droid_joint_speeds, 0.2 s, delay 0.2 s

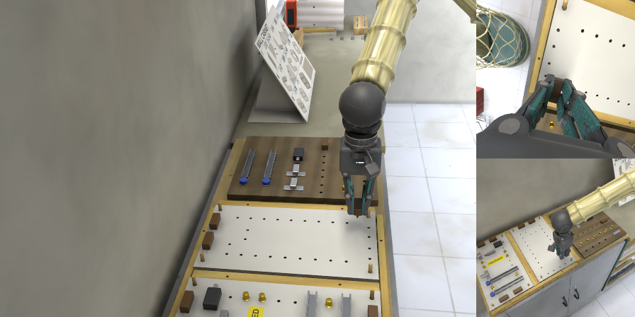R joints 139 29 49 118 -56 -64 -17, 611 -71 100, 0 -1 -100, 99 -14 0, 16. Torso joints 546. Base. Camera 770 837 777, 8 -85 -52, -100 -4 -9

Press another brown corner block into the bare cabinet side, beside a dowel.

[-0.07, -0.25, 0.06, -0.06, 0.06, 0.14, 0.14, 1.00, 0.000, 0.000, 0.000, 0.00]
